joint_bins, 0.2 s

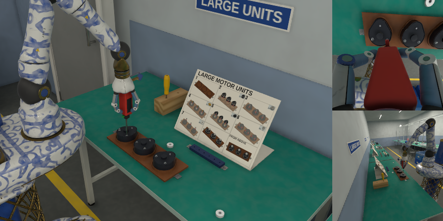R joints -13 13 -32 132 11 37 90, 372 -96 183, 1 -1 -100, -47 -88 0, 39, tips 0 -29 145, 27 14 146, -20 11 145. Torso joints 588. Base. Camera -312 -1050 871, 60 62 -51, 72 -69 1

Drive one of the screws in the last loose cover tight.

122 121 126 125 121 140 139 43 128 127 128 127 129 127 128 128 128 128 128 128 128
